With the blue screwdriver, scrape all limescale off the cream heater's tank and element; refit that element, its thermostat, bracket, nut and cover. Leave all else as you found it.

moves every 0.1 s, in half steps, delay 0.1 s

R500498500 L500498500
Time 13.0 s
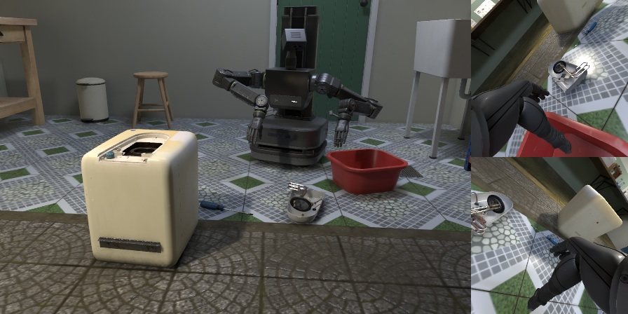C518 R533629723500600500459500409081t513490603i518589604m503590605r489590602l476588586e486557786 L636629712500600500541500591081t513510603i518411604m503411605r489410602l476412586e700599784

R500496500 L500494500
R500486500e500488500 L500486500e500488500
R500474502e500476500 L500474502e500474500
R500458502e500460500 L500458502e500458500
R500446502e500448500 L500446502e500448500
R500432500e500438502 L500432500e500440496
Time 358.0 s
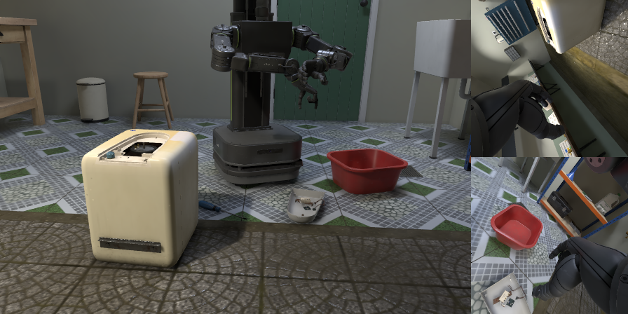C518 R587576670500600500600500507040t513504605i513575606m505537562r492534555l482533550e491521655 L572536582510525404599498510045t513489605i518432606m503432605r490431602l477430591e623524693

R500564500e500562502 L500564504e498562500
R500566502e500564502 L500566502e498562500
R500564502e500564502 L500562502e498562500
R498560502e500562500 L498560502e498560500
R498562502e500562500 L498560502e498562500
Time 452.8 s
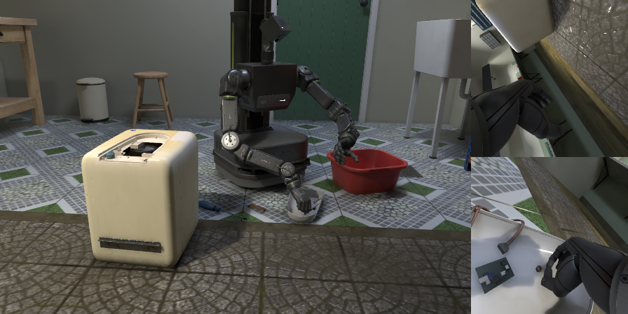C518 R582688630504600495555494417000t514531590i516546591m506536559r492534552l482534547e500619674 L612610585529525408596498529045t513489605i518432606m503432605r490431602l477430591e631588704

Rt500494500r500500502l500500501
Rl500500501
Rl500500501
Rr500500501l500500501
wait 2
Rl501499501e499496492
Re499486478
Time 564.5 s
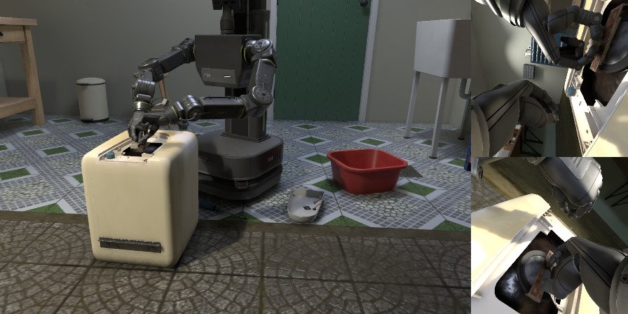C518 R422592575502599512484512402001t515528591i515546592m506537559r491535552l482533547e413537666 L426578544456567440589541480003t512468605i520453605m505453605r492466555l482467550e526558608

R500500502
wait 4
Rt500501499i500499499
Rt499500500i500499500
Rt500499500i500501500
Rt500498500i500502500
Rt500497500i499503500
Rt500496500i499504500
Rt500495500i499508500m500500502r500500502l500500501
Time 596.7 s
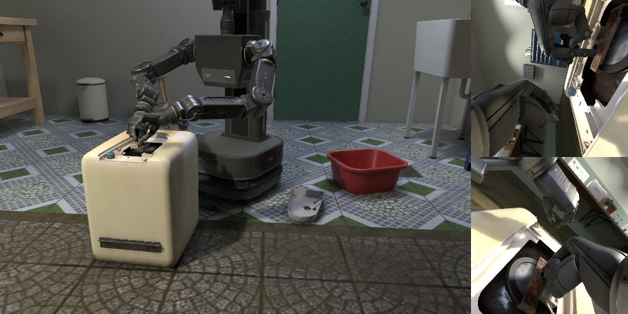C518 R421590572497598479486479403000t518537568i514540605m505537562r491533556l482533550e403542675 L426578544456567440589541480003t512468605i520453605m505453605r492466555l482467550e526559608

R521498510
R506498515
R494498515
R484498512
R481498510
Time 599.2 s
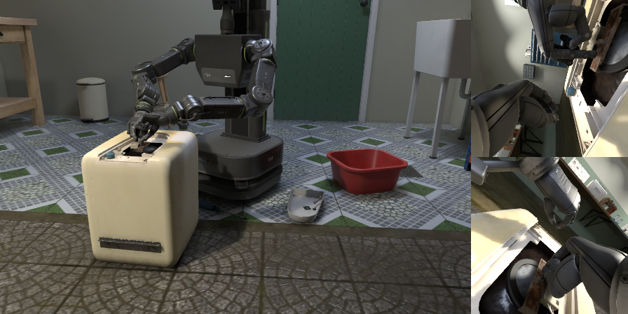C518 R422590572497598479486479403000t518537568i514540605m505537562r491533556l482533550e404541675 L426578544456567440589541480003t512468605i520453605m505453605r492466555l482467550e526558608

R506498515
R494500517e485496510
R486500513
R481498510
R480498502
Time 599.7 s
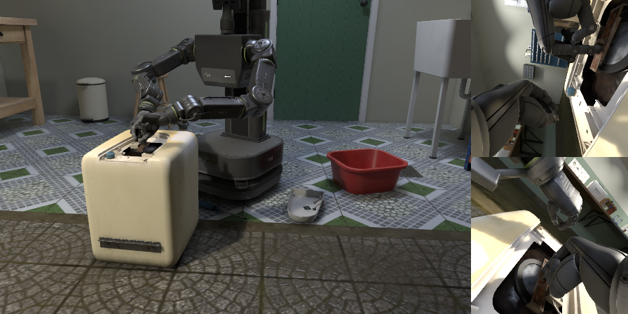C518 R423590574497598479486479403000t518537568i514540605m505537562r491533556l482533550e402542676 L426578544456567440589541480003t512468605i520453605m505453605r492466555l482467550e526558608

R480498498
R487498490
R500498486
R516498486
R525498491
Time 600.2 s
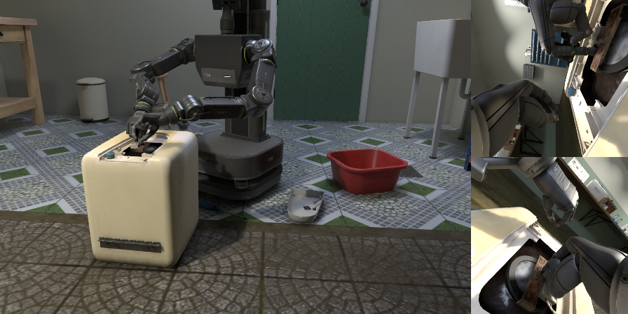C518 R420590573497598479486479403000t518537568i514540605m505537562r491533556l482533550e402541676 L426578544456567440589541480003t512468605i520453605m505453605r492466555l482467550e526558608

R521498494
R514498498
hold
hold
hold
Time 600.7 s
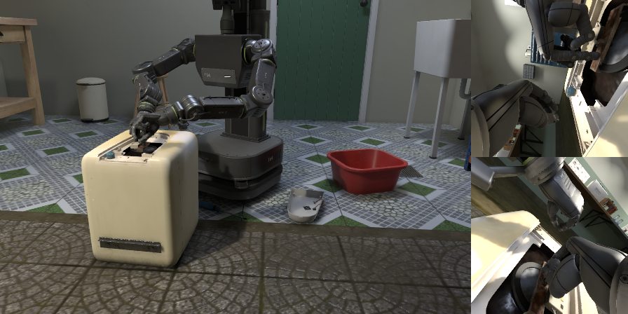C518 R423590571497598479486479403000t518537568i514540605m505537562r491533556l482533550e404541674 L426578544456567440589541480003t512468605i520453605m505453605r492466555l482467550e526558608

R500498502
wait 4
R500470502
R500448502
R500448502
R502466502
hold
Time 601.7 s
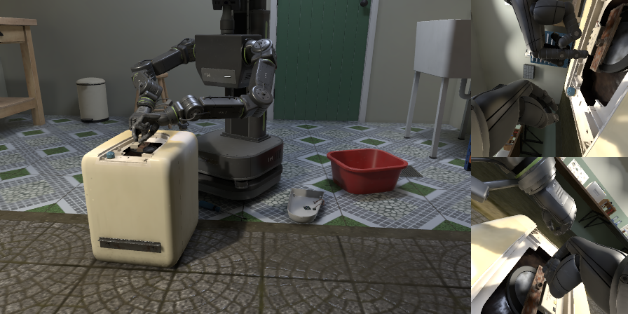C518 R423585571497598479486479403000t518537568i514540605m505537562r491533556l482533550e403539674 L426578544456567440589541480003t512468605i520453605m505453605r492466555l482467550e526558608

hold
hold
hold
Ri500501500
Rt499501507i499507502
Rt498493525i498524504
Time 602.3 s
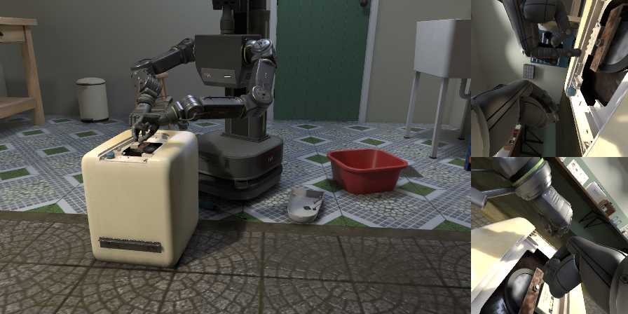C518 R424583571497598479486479403000t518537568i514540604m505537562r491533556l482533550e403538674 L426578544456567440589541480003t512468605i520453605m505453605r492466555l482467550e526558608

Rt496473536i498539502
Rt495457529i499540497
Rt497460514i500528496l501500500
Rt498474501
Rt500489498
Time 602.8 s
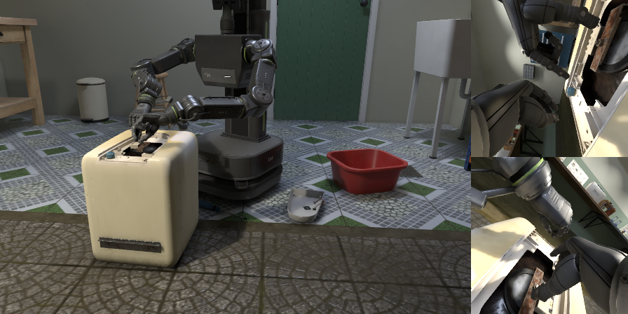C518 R424583571497598479486479403052t513496605i512585605m505537562r491533556l482533550e403538674 L426578544456567440589541480003t512468605i520453605m505453605r492466555l482467550e526558608

hold
hold
R497502506508490499500t500505501i500494501
R495508509516482500500t500509499i500488496
R492510513522474499500t500513495i500485490
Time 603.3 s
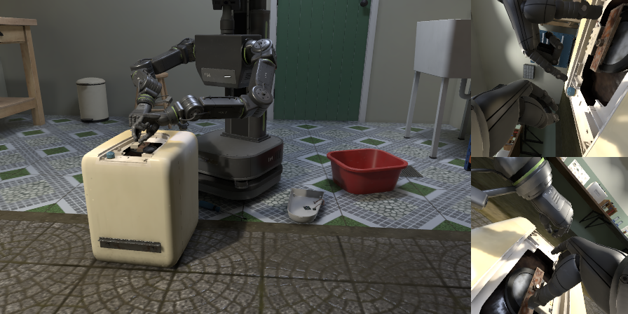C518 R423583571497598481488481403056t513492604i513585605m505537562r491533556l482533550e403538674 L426578544456567440589541480003t512468605i520453605m505453605r492466555l482467550e526558608

R492512515524470499500t499513488i500487487
R492512515524468499500t500511487i501490490
R492512515524470499500t500511491i501490496
R495508511518478500500t501511496i501490499
Rt501510499i501490500
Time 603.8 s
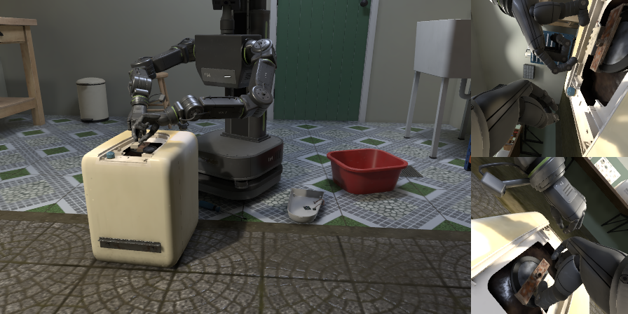C518 R422586574500600497507497400027t513512591i513564592m505537562r491533556l482533550e404536672 L426578544456567440589541480003t512468605i520453605m505453605r492466555l482467550e526558608

Rt501510500i500495500
R502498502t500503500i500499500
Rt500500499i501496498m500500499r500501499l500500499
Rt500496500i500498500m499500500r500501500
Rt500502500m500500501
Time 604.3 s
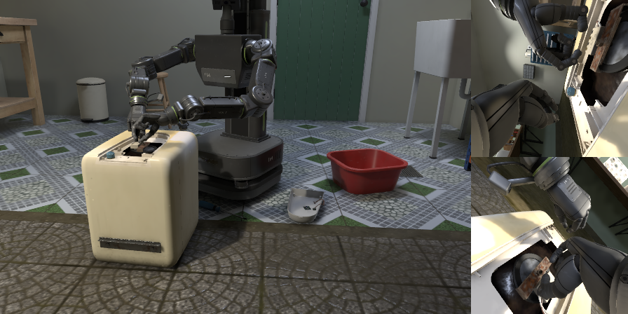C518 R422587575500600500510500401014t514520590i514556591m505537562r491534555l482533550e405535671 L426578544456567440589541480003t512468605i520453605m505453605r492466555l482467550e526558608

Rt500501500m500500501
Rt501506498i501495498m500500499r500500499l500500499
Rt500502500i500499500m500500499r500499500l500500501
Rt500503499i500497499l501500500
Rt500500501i499503501m500500501l500500501
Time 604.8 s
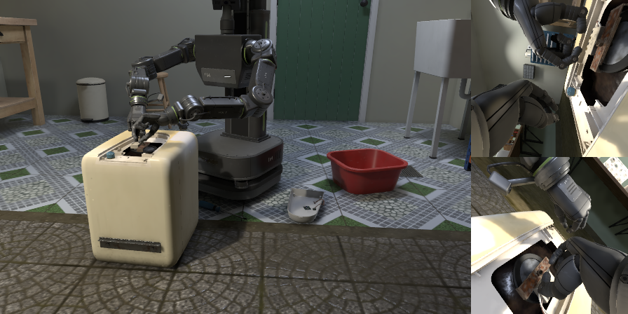C518 R422587575500600500510500401009t514524590i515554591m505537562r492533555l482533550e405535671 L426578544456567440589541480003t512468605i520453605m505453605r492466555l482467550e526558608

R500506502
R500526502
R500542502
R500544502
R500534502
hold
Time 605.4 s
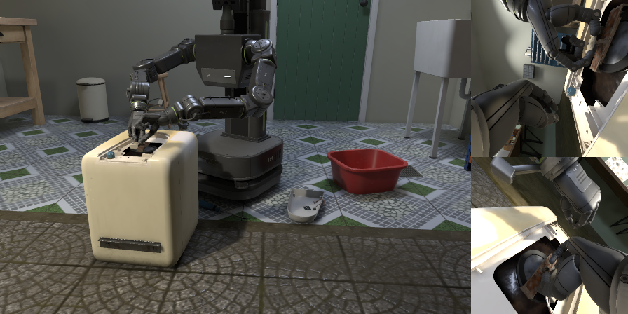C518 R422592575500600500510500401011t514523591i514556592m505537563r492533556l482533550e406538671 L426578544456567440589541480003t512468605i520453605m505453605r492466555l482467550e526558608

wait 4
Ri500500501
hold
hold
hold
Rt500504500i501496501
Rt500505500i501495500
hold
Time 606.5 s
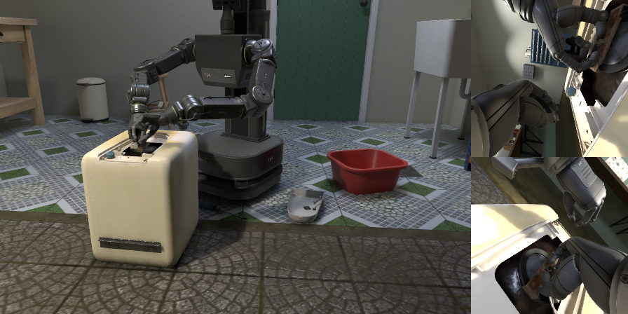C518 R422594575500600500510500401009t515524591i515555592m505537563r492533556l482533550e407539671 L426578544456567440589541480003t512468605i520453605m505453605r492466555l482467550e526558608

Ri500495500
Ri500496501
Ri500496501
Rt499497500i500495501
hold
Rt500500499i500499500
Rt501506498i501496498m500500499r500501499l501500499
